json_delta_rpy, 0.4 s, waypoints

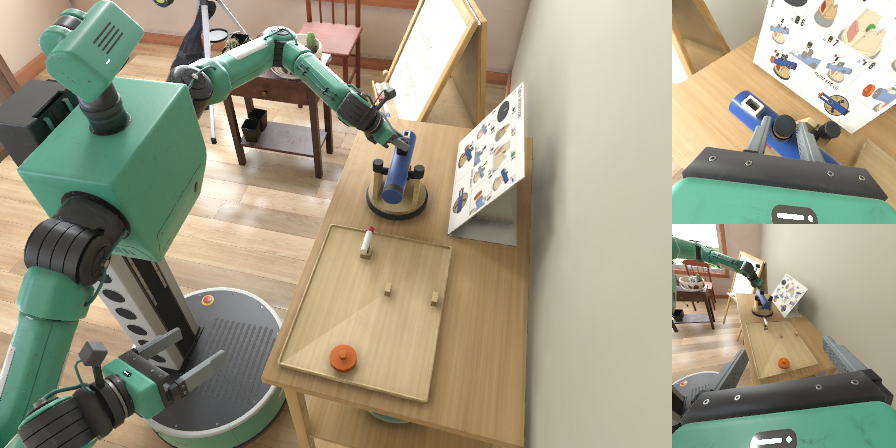R 369 -372 406, 45 84 -30, 87 -34 35, 110. L 592 456 183, 61 35 -71, 49 -87 0, 38. Base. Camera 690 -663 1100, -18 63 -75, 97 23 -4

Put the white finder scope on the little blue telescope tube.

{"right": {"position": {"x": 0.3, "y": 0.4, "z": 0.2}, "rotation": {"roll": 0.0, "pitch": -0.1, "yaw": 0.0}}, "left": {"position": {"x": -1.6, "y": -1.3, "z": 13.2}, "rotation": {"roll": 0.1, "pitch": 0.1, "yaw": 0.0}, "grip": 0.44}, "base": {"forward": 0.0, "left": 0.2, "turn_left": 0.0}}
